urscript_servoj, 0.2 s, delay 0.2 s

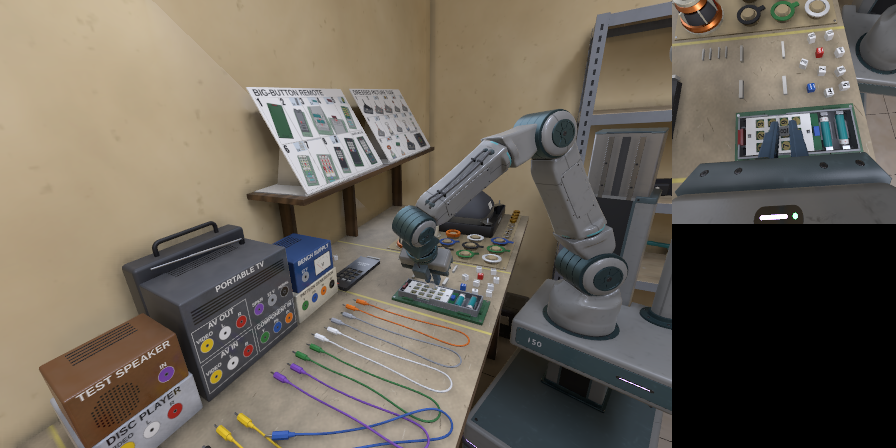R joints 43 21 17 101 -26 87 -30, 366 -260 63, -53 -13 -84, -23 97 0, 13. Torso joints 264. Base. Camera 981 121 479, -60 -73 -33, -75 66 -9
servoj([0.7435, 0.3604, 0.3053, 1.7695, -0.4524, 1.5215, -0.5296])
rq_move(224)
set_torso([0.264])
set_base([0.000, 0.000, 0.0000])

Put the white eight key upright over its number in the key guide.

servoj([0.7429, 0.3628, 0.3048, 1.7741, -0.4542, 1.5128, -0.5271])
rq_move(227)
set_base([0.000, 0.000, -0.0004])
